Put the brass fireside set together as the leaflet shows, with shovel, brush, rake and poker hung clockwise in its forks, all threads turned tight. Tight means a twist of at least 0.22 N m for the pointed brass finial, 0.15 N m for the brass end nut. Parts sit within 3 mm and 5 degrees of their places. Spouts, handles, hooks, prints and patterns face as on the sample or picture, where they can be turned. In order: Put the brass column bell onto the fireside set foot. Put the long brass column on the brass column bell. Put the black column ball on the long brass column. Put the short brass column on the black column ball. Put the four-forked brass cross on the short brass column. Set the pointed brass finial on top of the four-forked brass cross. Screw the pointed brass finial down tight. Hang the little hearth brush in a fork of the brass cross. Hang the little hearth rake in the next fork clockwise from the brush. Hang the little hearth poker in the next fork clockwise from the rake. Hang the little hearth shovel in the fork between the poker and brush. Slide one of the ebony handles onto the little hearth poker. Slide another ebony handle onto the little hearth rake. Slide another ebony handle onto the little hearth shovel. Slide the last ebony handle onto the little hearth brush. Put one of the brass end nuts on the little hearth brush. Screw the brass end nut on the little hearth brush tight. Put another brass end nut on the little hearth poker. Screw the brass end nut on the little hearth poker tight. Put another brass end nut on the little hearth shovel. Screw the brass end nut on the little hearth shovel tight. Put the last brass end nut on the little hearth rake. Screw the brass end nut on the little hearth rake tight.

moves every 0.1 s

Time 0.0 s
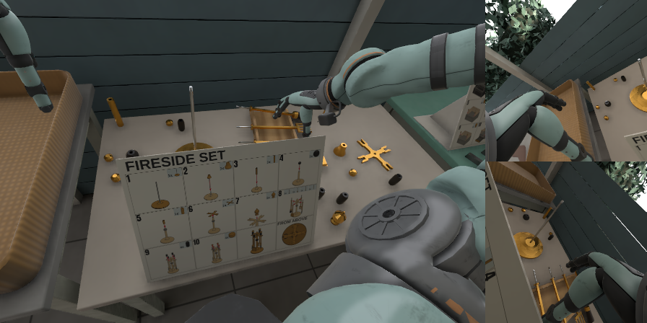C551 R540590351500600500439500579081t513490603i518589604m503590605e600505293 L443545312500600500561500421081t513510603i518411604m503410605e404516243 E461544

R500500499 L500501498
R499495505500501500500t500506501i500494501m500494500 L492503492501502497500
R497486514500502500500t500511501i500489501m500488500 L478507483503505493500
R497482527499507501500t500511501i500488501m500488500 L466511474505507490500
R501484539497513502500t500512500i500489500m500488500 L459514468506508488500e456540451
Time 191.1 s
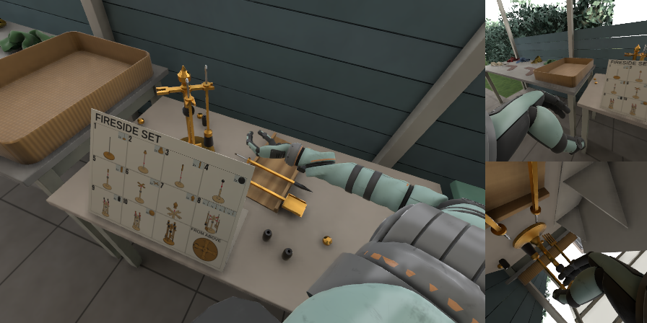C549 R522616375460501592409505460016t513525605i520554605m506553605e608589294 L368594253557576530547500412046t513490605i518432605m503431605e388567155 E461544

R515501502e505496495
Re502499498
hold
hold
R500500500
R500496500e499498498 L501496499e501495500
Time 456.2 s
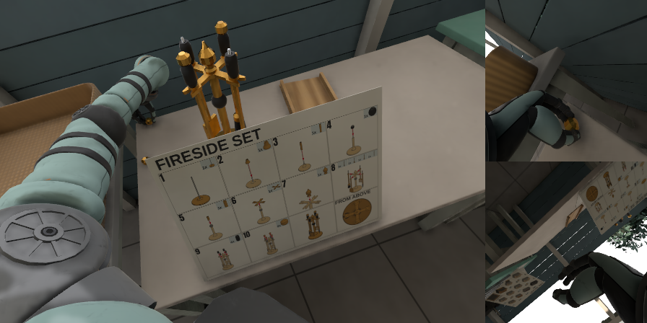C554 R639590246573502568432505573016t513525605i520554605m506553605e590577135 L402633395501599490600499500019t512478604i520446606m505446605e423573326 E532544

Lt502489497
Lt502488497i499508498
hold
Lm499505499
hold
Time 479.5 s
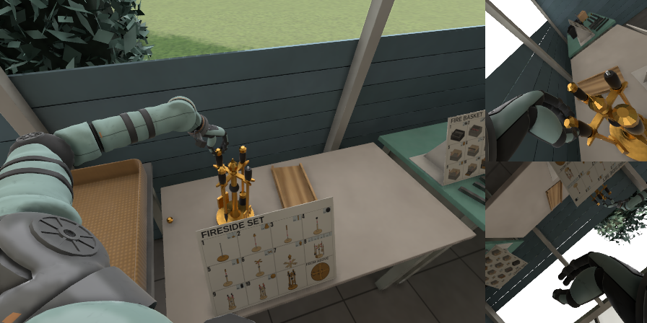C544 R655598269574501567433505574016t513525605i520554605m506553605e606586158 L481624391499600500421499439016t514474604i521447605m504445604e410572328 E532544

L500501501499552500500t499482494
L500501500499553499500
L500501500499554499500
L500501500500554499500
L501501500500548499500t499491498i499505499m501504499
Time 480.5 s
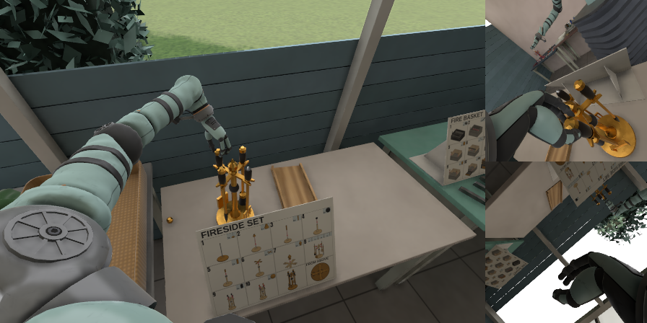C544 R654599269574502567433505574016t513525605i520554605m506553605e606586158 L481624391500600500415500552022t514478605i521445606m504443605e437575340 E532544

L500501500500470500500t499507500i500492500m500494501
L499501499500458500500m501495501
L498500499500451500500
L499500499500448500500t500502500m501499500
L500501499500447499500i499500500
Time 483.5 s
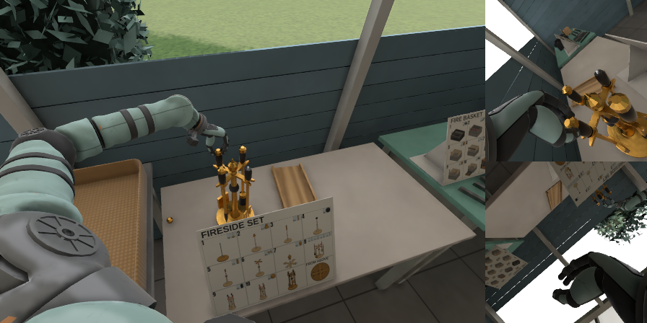C544 R655599269574501567433505574016t513525605i520554605m506553605e606586158 L481624391499600500410499457016t514475604i521447606m505447605e411570329 E532544

L500501500499553499500
L501500500500553499500
L501500500500552500500
L500500499500547500500t500490497i499506498m500504498
L501500499499537500500t499500500i500501500m500501500
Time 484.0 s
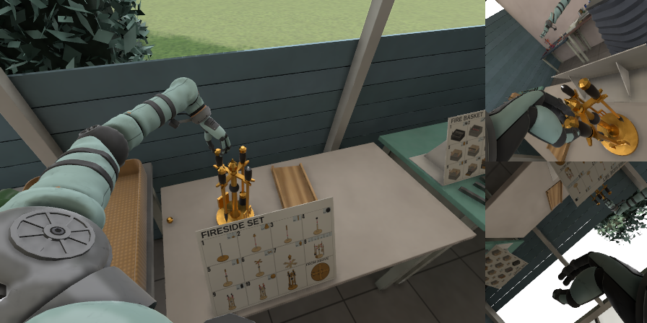C544 R654599269574502567433505574016t513525605i520554605m506553605e606586158 L481624391501600500411500546017t514476604i521446606m504447605e431575338 E532544

L501500499499523501500t500501500i500499500m500499500
L500500499500510501500t500501500i500498500m500498500
L499500499500497501500t500501500i500498500m500497500
L499501499500484501500t500502500i500497500m500497500
L499501499500471500500t499507499i499492499m500493500
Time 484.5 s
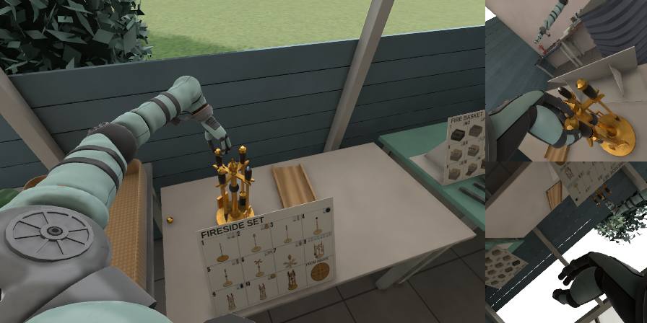C544 R654599269574502567433505574016t513525605i520554605m506553605e606586158 L481624391499600500410499543023t514479604i521443606m504443605e435575339 E532544

L499501499500458500500t499506500i499493499m501494500
L499501499501450500500t499504500
L499500499501448499500i500499500
L499500499501448499500
L500501499500448499500
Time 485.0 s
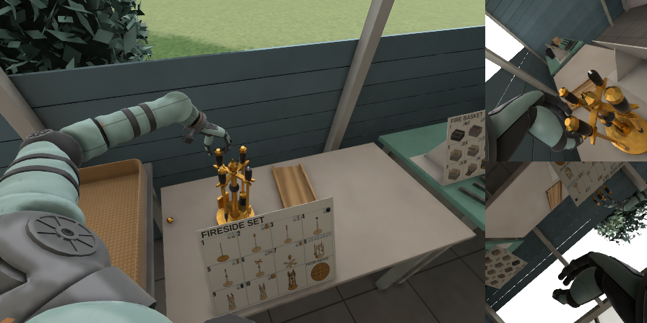C544 R655598269574501567433505574016t513525605i520554605m506553605e606586158 L481624391498600500412498453034t513484604i520437605m505438605e413572330 E532544

L501501499500449499500
L501501499500449499500
L500500500501448500500t500495500i500505500m500505500
L500500501501447500500
L500500501501453500500t500495500i500505500m500505500
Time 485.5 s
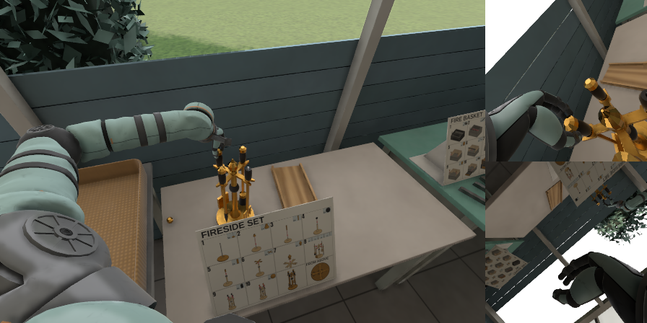C544 R655599269574501567433505574016t513525605i520554605m506553605e606586158 L481624391500600499488499401026t513480604i520442605m505442605e413570330 E532544

L500500501501464500500t500496500i500505500m500505500
L499501500501477501500t500496500i500505500m500505500
Lt499496500i499505500m500505500
L499501500t499501500m500499500
Lt500493498i499503499m500503498
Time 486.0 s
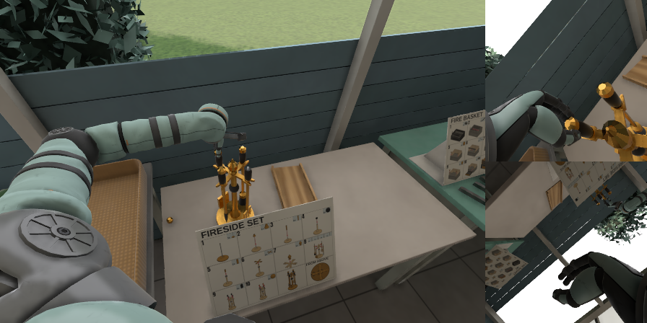C544 R654599269574502567433505574016t513525605i520554605m506553605e606586158 L481624391499600500515500401020t513479605i520446606m505445606e418573333 E532544

Lt502485496i499506498m500507497
L499501499500499500500
Li499507498m499508498
Lt501487496
hold
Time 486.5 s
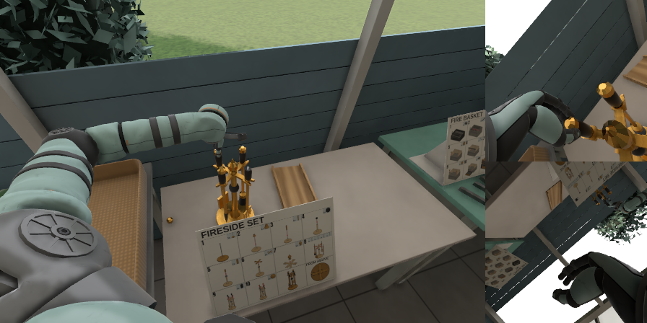C544 R654599269574502567433505574016t513525605i520554605m506553605e606586158 L481624391499600500516500401017t513476604i520447605m505446605e419573333 E532544

L500501500500503500500
L500501499500512499500
L500500499500523499500
L499501499499537500500t500485496i499507498m500508497
L499501499499548500500t499483494i499508497m500509496
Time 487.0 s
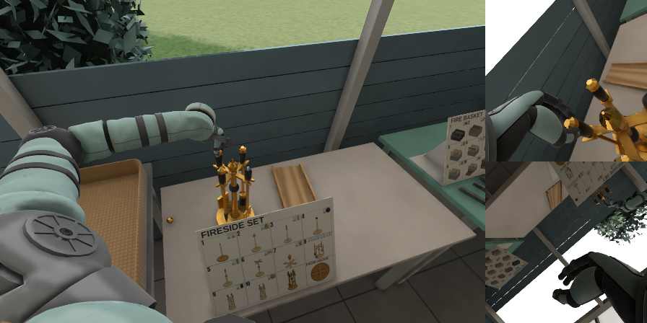C544 R654599269574501567433505574016t513525605i520554605m506553605e606586158 L481624391499600499473499404016t514475604i520447605m505446605e413571330 E532544

L499501499499552499500t499482494i499509497
L499501499500552499500m500510496
L499501500501552499500i498509497
L499500500500552499500
L500500500500552499500
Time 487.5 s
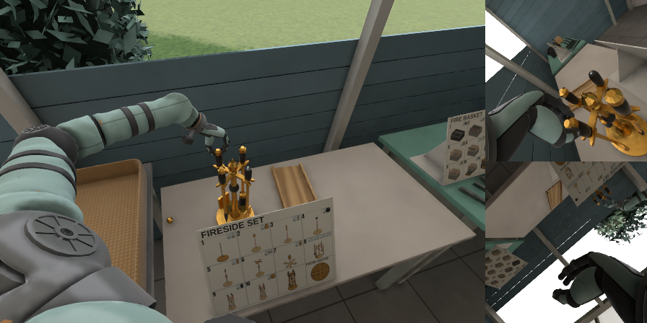C544 R655599269574501567433505574016t513525605i520554605m506553605e606586158 L481624391499600500405499469016t514475604i520447605m505446605e412570330 E532544

L500501500500552499500
L500501500500552500500
L501500499500549500500t499487496i499506498m500507497
L501500499500540500500t500496499i500502499m500502499
L500500500500529501500t500501500i500499500m500499500
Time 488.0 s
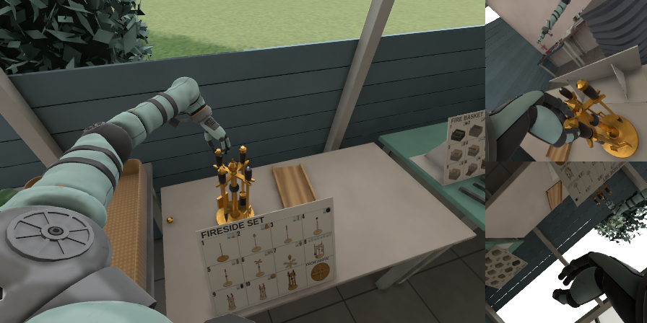C544 R654599269574502567433505574016t513525605i520554605m506553605e606586158 L481624391501600500414501551017t514476604i520447605m504446605e433574339 E532544

L500500500500515501500t500501500i500499500m500499500
L500500499500502501500t499502500i500498500m500498500
L499501499500488501500t499502500i500498500m500497500
L499501500500476501500t499506500i500493500m500494500
L499501500500463501500t499506500i500493500m500494500
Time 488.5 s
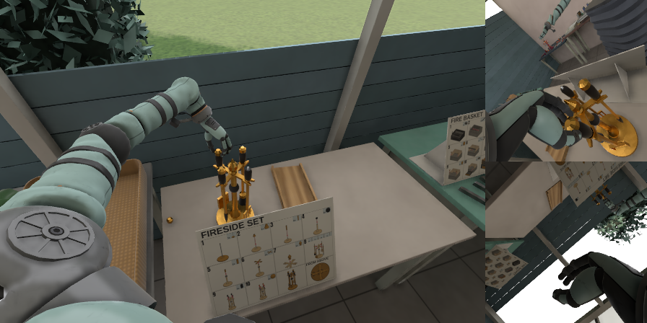C544 R654599269574502567433505574016t513525605i520554605m506553605e606586158 L481624391500600500409500542025t514480604i520443605m505442605e432574338 E532544

L499501500500453500500t499504500
L498500499501448499500m501498500
L499500499501448499500
L500501499500449500500
L500501499500450499500
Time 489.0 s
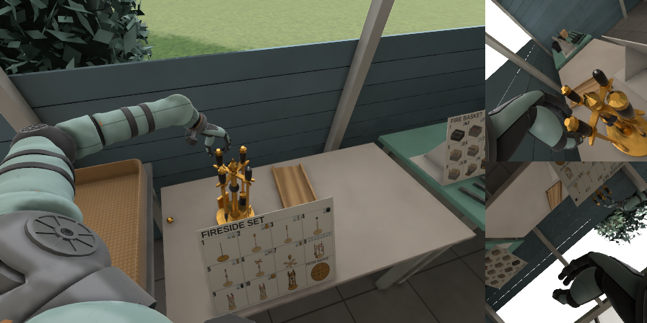C544 R655598269574501567433505574016t513525605i520554605m506553605e606586158 L481624391499600499417498444033t513484604i520438605m505438605e411569330 E532544

L500501499500451499500
L500501499500451500500t499497500i500502500m500502500
L500500500501450500500t499494500i500504500m500505500
L500500501501449500500i500504500m500505500
L500500501501457500500t500495500i500504500m500505500
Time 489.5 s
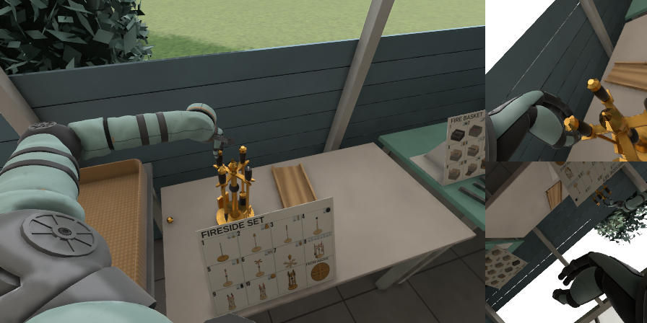C544 R655599269574501567433505574016t513525605i520554605m506553605e606586158 L481624391501600499495499400024t513479604i520442605m505442605e413569331 E532544

L499500501501469501500t500496500i500504500m500505500
L499500500500483501500t500496500i500504500m500505500
L499501500500494500500t500501500i500504500m500505500
Lt501497499i500501500m500502499
Lt501489497i499503499m500504498
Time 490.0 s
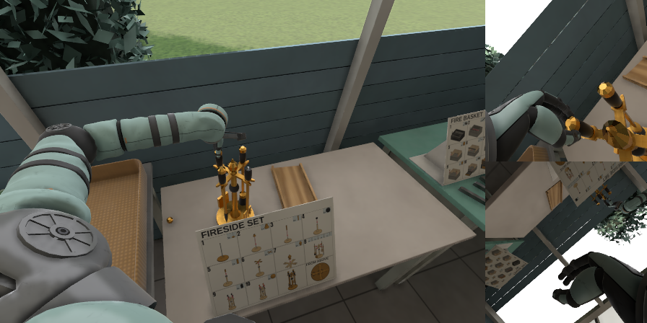C544 R655599269574501567433505574016t513525605i520554605m506553605e606586158 L481624391501600500516500401020t512479605i520445605m506446606e418571333 E532544

Lt502480494i499506498m499507497
Lt502479493i498509497m499509496
L500501500500507501500m499510496
L500501500500518501500i498510497
L500501499500532500500i499510497
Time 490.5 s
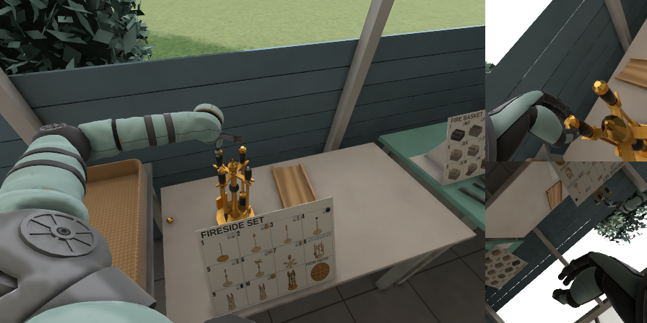C544 R654599269574502567433505574016t513525605i520554605m506553605e606586158 L481624391499600500497500400016t513475604i519445605m504447605e416571332 E532544

L499501499499545499500
L499502499499551500500
L499501500500552500500
L500501500500551499500
L500501500500550499500
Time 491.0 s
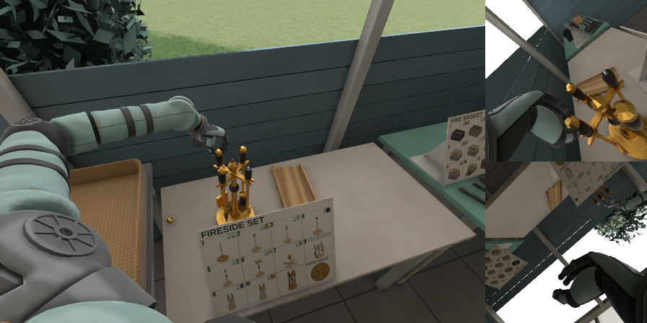C544 R655599269574501567433505574016t513525605i520554605m506553605e606586158 L481624391499600500418499443016t514475604i520445605m504447605e410566329 E532544

L500501500499550499500
L500501500499551499500t499481494
L501501499500552499500
L501501499500552500500t499482494m500508497
L501501499500546500500t500491498i499505499m500504499
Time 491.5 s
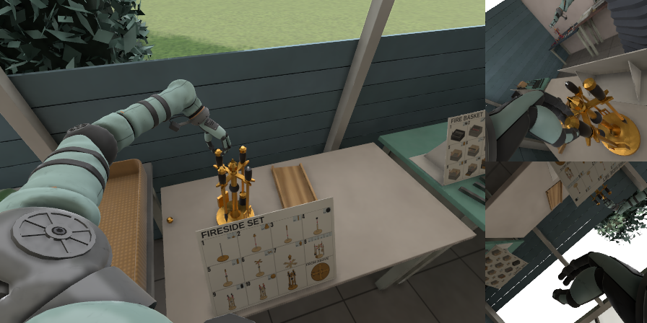C544 R655598269574502567433505574016t513525605i520554605m506553605e606586158 L481624391500600499406501534016t512475604i520445605m504447605e426574336 E532544

L501501499501535500500t501500500i500499500m500501500
L500501499501522501500t501501500m500499500
Lt501501500i500498500m500498500
L499500499500495501500t500501500i500498500m500497500
L499500499500482501500t500503500i500496500m500496500
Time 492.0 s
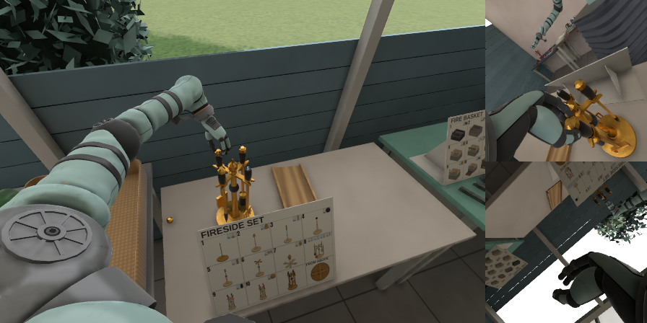C544 R654599269574502567433505574016t513525605i520554605m506553605e606586158 L481624391500600500414500552022t513478605i520443605m504445605e437573340 E532544

L499501499500467501500t500507500i500494500m500493500
L499501500500454500500m501494500
L498501500501447499500t500504500e450490479
L498500499501445500500
L499500498500446500500m500499500
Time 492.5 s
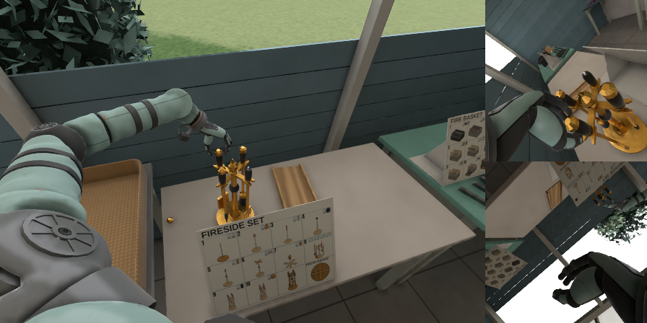C544 R655599269574501567433505574016t513525605i520554605m506553605e606586158 L481624391498600499406498465034t513484605i520437605m505438605e415570332 E532544

L501501499501449499500
L501501499501451499500
L501501499500451499500
L500500500501449499500
L499500501502447500500
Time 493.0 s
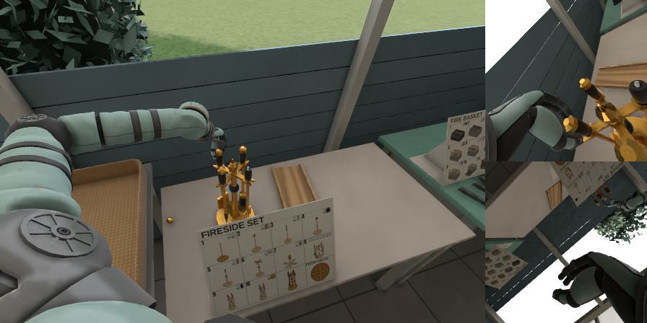C544 R655599269574501567433505574016t513525605i520554605m506553605e606586158 L481624391500600499464499407034t513484605i520437605m505437605e411565331 E532544

L500500501501446500500t500495500i500504500m500504500
L500500501501445500500t500494500i500505500m500505500
L500500500500448501500t500494500i500505500m500505500
L500501500500459502500t500495500i500505500m500505500
L500501500500472502500t500495500i500505500m500505500
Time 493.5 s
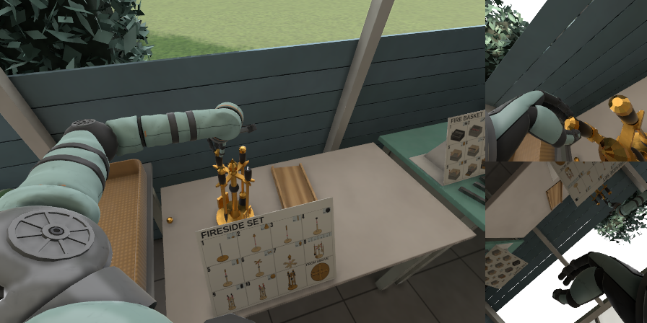C544 R654599269574502567433505574016t513525605i520554605m506553605e606586158 L481624391500600500558500419021t513478605i520444605m505444605e427572337 E532544

L499500499500486501500t500495500i500505500m500505500
L499500499t500501500i500505500m500500499
Lt500493498i499502499m500503498
Lt501485495i499505498m500507497
Lt502482494i499506497m500508497
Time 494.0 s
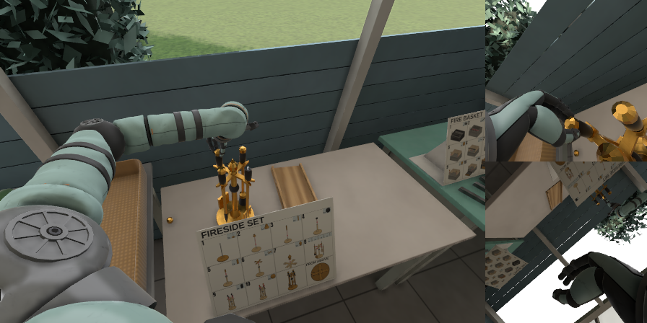C544 R655599269574502567433505574016t513525605i520554605m506553605e606586158 L481624391500600500564500423018t513476604i520446605m505445605e430572338 E532544

Lt501485496i499506498m500507498
hold
Lt501486496i499507498m500508497
L499501499500509500500
L499501500500521500500
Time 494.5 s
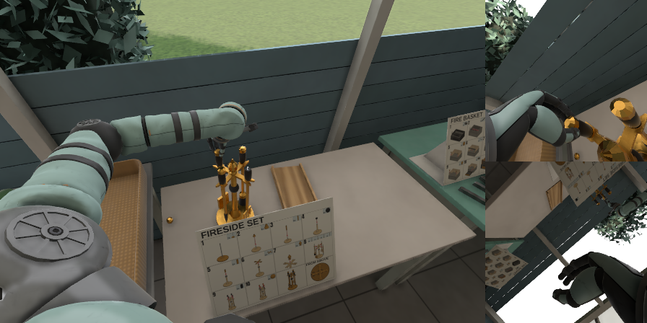C544 R654599269574502567433505574016t513525605i520554605m506553605e606586158 L481624391499600500556500417017t513475604i520446605m506445605e429572338 E532544

L499501500500535499500
L499501500499547499500t500483494i499507498m499509497
L499501499500553500500t501481494i498508498
L500501499500555499500t501480493m499510497
L500501500499553499500t500481493i498509497m500510496
